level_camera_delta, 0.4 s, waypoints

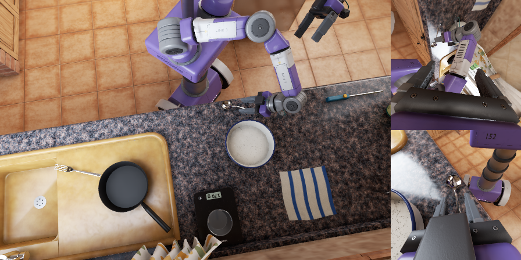R 204 1007 361, -72 67 17, 23 0 97, 40. L 389 754 532, -51 49 -70, 20 -73 -65, 94. Camera 1047, -1 97 24, 100 1 0

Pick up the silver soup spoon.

R491520502 L500500500
